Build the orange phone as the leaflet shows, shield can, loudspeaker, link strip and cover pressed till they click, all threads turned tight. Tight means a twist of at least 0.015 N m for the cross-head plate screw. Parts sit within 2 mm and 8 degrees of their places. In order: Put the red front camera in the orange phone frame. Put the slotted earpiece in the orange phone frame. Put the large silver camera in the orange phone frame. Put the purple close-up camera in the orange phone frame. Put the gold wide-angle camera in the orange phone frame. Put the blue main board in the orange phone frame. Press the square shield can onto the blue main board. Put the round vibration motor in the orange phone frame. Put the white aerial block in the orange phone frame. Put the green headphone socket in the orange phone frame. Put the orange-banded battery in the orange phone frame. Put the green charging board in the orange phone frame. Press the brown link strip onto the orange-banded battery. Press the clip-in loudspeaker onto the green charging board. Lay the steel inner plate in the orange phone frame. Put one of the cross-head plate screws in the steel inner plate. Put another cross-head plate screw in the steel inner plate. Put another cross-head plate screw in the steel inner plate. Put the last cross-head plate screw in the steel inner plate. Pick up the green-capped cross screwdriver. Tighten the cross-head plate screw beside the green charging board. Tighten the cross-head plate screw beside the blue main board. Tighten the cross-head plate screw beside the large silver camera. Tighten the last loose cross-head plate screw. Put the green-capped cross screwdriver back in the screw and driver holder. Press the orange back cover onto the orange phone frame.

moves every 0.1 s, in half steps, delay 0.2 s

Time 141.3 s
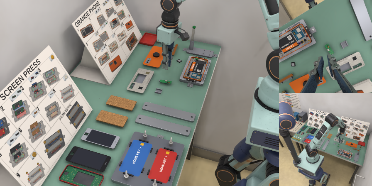C539 R531707549500600500451500413015e589577517

R492522495500482500500
R500512500
hold
hold
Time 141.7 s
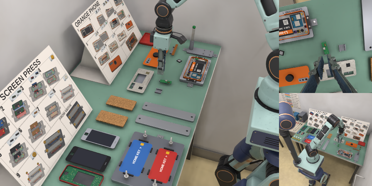C539 R527711547499600500474500404015e586581521

hold
hold
R517518493500498500500
R529536489500494500500
R521538494
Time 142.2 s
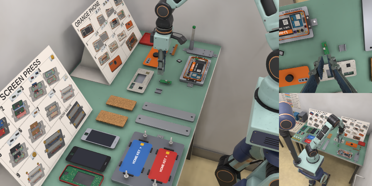C539 R527711547499600500473500404015e586581521

R506530499
R500520500
R500514500
R500512500
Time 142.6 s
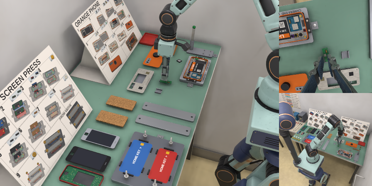C539 R531719546499600500476500403015e585583522

R500512500
R500508500
hold
hold
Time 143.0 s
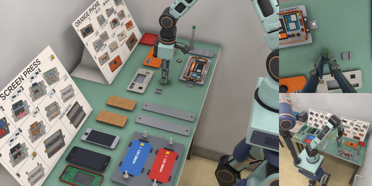C539 R531722546499600500476500403015e583584523

hold
R500504502
hold
R500504502
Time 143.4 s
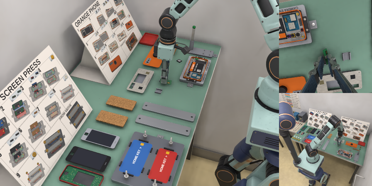C539 R531722545499600500476500403015e583585524

R500504502500500500500
hold
hold
hold
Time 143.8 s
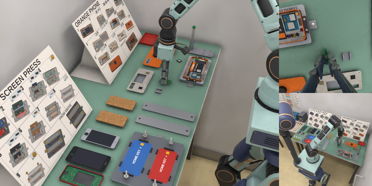C539 R531722545499600500476499403016e583585524

hold
R502504502
hold
hold
hold
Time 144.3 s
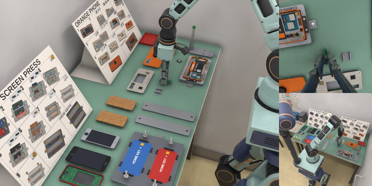C539 R531723545499600499475499403016e583585524

hold
R500504504
hold
R502504504
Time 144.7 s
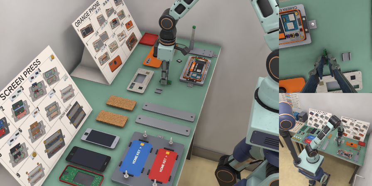C539 R531723545499600499475499403016e583585524

hold
hold
R502504504
R502506504
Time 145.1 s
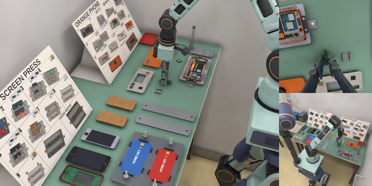C539 R531723545499600500475499403016e583585524

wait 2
R502500504
R502494504
R502490504
R500488504
hold
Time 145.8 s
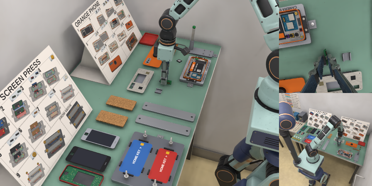C539 R531723545499600499475499403016e583585524

R500498502
R502500502
R502500504
hold
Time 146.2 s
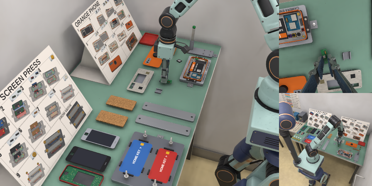C539 R531721546499600500475500403015e584584524

R500500502
R500500502
R502500504
hold
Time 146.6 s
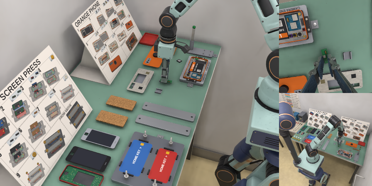C539 R531721547499600500476500403015e584584524

hold
hold
hold
R500502498
R500504498
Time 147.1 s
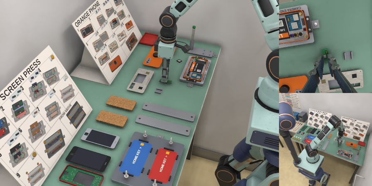C539 R531721547499600500476500403015e584584524

R500506500
hold
hold
R500506500500502500492
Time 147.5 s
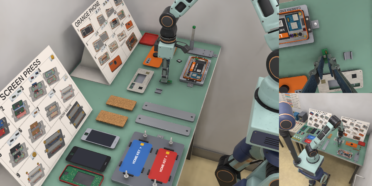C539 R531721547499600500476500403015e584584524

hold
R500504500500500500500
hold
hold
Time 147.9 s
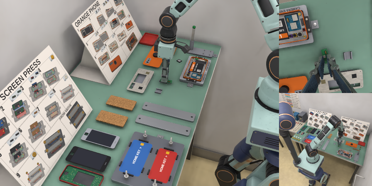C539 R531722547499600500475499403010e584585524

hold
R500504500500500500497
hold
hold
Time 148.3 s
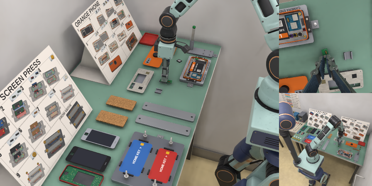C539 R531722547499600500475499403007e584585524

hold
hold
R502488500
R508470505
R528454523500502500500
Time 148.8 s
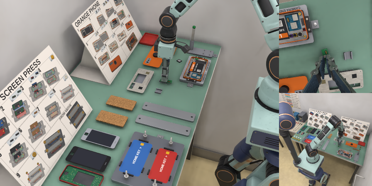C539 R531722547499600500475499403007e584585524

R552450545500504500500
R575458563500506500500
R586474570500506500500
R592488576500506500500
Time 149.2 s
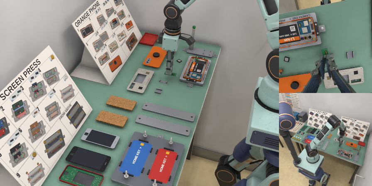C539 R537713552499600500474500404007e591580522

R592498576498506500500e556506527
R593510579498506500500e553514535
R588522574500506498500e543520534
R569532558502504498500
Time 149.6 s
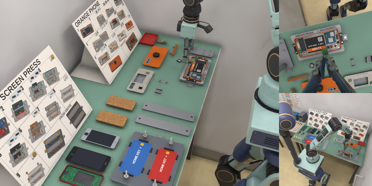C539 R557709568499600500469499405007e604578525

R543536536502502500500
R520534518502502500500
R506526505
R500514500
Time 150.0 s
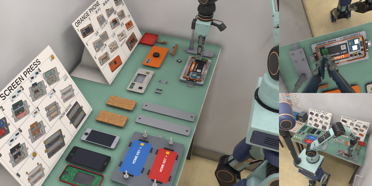C539 R572716581498600500466499406007e612583533

hold
hold
hold
R498498500504500500500
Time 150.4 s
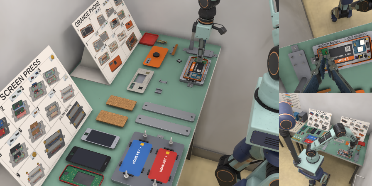C539 R573719582499600500466500406007e611585534

R498498500508500501500
hold
R500498500
hold
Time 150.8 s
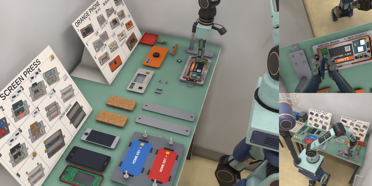C539 R573719581498600503466502406007e610584533

hold
R500500500500500502500
R502500500500500504500
hold
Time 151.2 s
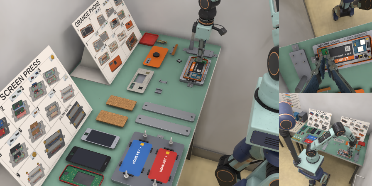C539 R573719581498600504466503406007e610583533

hold
hold
hold
R500500502498500500500
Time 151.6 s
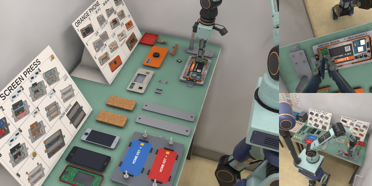C539 R573719581497600504466502406007e612583533

hold
hold
hold
R500500500500500500505
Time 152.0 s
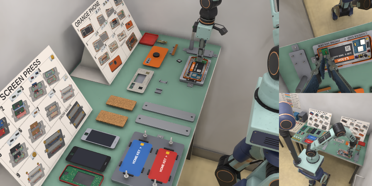C539 R573719582497600503466502406007e612583533

R500498500
R500492500
R500488500
R500492500
R500500498500500500488
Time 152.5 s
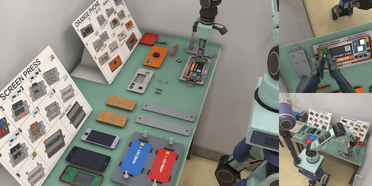C539 R573718582497600503466502406012e612583533

R500510500
R500518500
R500516500
R500508500
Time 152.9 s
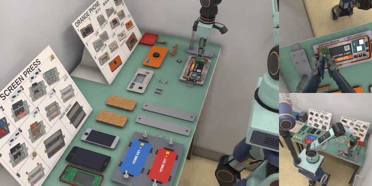C539 R573718582497600503466502406004e612583533

R500508500
hold
hold
R500506500
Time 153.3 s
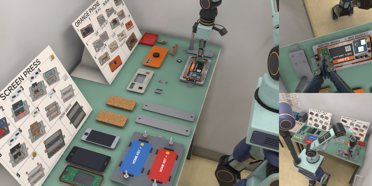C539 R573719582497600503466502406000e611584533

R500504500
R500504498
R500504496
R501504494
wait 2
R500504498
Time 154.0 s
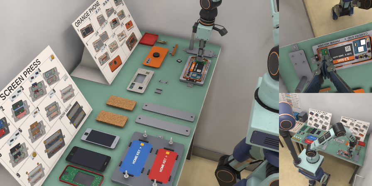C539 R573719581497600503466502406000e611583533

hold
hold
hold
R500500500500500500500
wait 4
R500502500
R500504500
R500504498498500500500
R500504496
hold
hold
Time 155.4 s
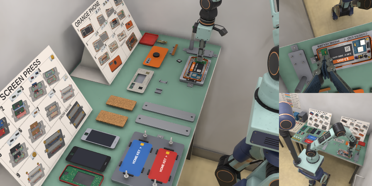C539 R573719581497600503466502406000e611584533

hold
hold
R500504496
R501504494
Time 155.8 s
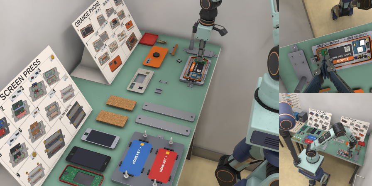C539 R573719581497600503466502406000e611583533

hold
hold
hold
R500502500
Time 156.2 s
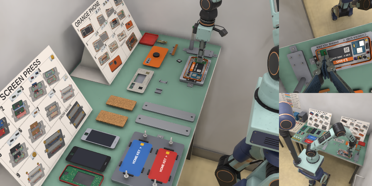C539 R573720580497600503466501406000e611583533

R500504500
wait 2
R498486500500504500524
R494468501500512500500
R475456508500536502500
R456458518498560502500
R439466529496576500500
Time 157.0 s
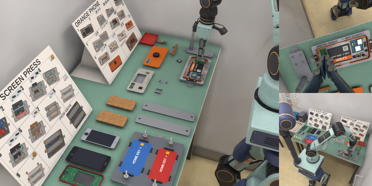C539 R573718580497600503463501407001e611582531

R432478538498578500500
R436488546498580500500
R441492555498582502500
R448500562498580502500
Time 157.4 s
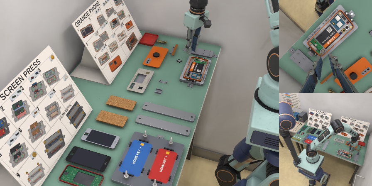C539 R561709586498600502421499439024e601583530

R456506564500578500500e457552528
R469512557500572500500
R478518546500562500500
R490522527502542500500
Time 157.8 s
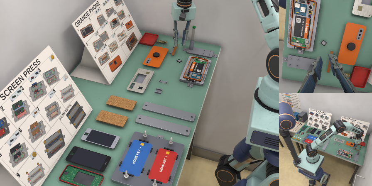C539 R549709599498600500400498496024e590593536

R495522510502520500500
R500514504
hold
hold
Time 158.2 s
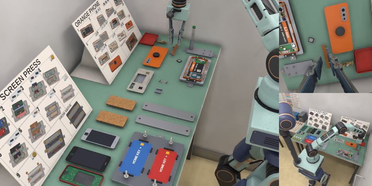C539 R546713606499600499404499529024e585601539

hold
R500512496
R500526496500502500500
R500532498
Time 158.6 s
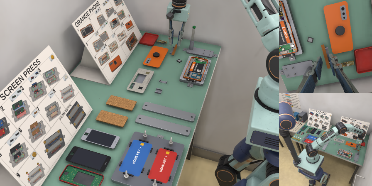C539 R546714606498600500404498529024e585601539

R500528498
R500522498
R500516500
R500510500
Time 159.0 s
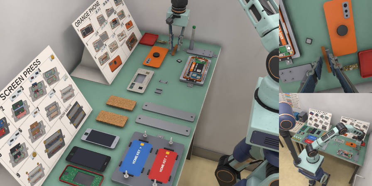C539 R546720605498600500405499530024e584603540

R500506500
R500504500
hold
hold
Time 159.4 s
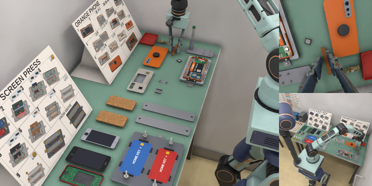C539 R546723605498600500405499530024e584605541

R500500500502500500485
hold
hold
hold
hold
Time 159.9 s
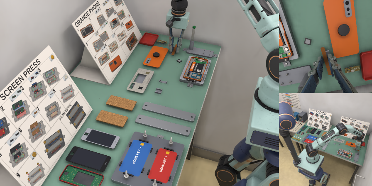C539 R546723605498600500405498530013e584604541

hold
R500480498500500500497
R503462490
R512450455
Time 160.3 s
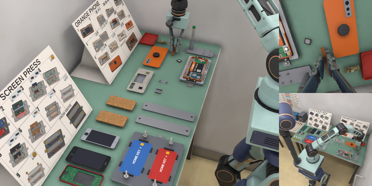C539 R546723605498600501405498530011e584604541

R525452418498502500500
R542462393498504500500
R558480385498504500500
R574498390498504500500
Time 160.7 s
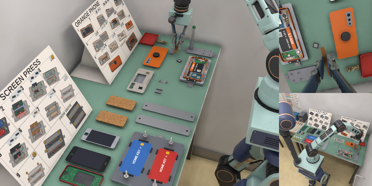C539 R549713596498600501405498531011e586592533

R583510397
R575522422498502500500
R561532447e526488496
R537534471496502498500
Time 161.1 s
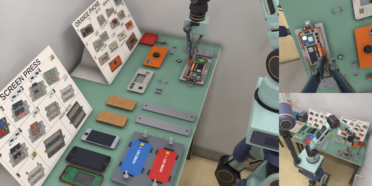C539 R564712572498600501406498533011e594576519

R515526491
R502516498
R500506500
hold
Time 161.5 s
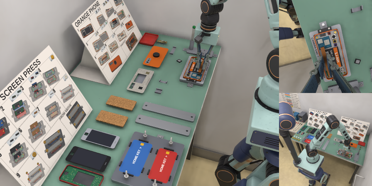C539 R572718564498600500406498534011e597576520

hold
hold
R500502502
R500504502
R500504502
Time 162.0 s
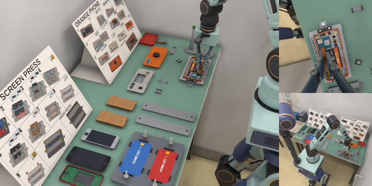C539 R572719564499600500406499534011e597576520

R500502500
hold
hold
R500500500498500502500
R502500500496500504500
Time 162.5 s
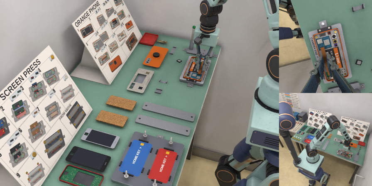C539 R572719565499600500406499534011e597577521

hold
hold
hold
R500500500502500498500
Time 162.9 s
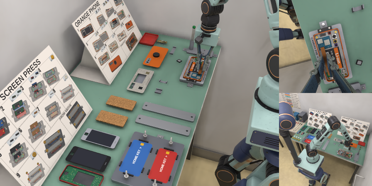C539 R573719565497600498406498534011e598577522

R498500500504500496500
hold
hold
hold
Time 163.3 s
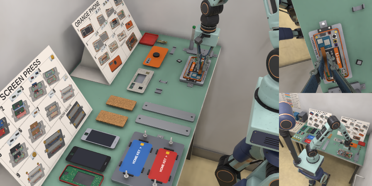C539 R572719565498600499406499534011e597577521

R502500500
hold
hold
hold
R500500500500500500504
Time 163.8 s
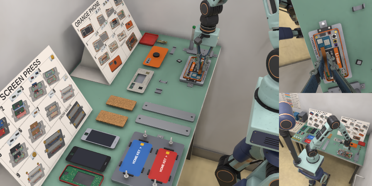C539 R572719565499600500406499534011e597577521

R502500500
hold
hold
hold
hold
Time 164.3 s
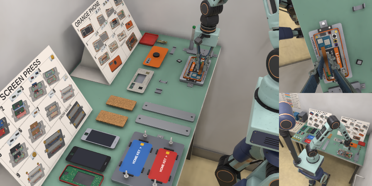C539 R573719565499600500406499534015e597577521

hold
R500494500
R500488500
R500490500
R500498502500500500485
R503508510
R505514516
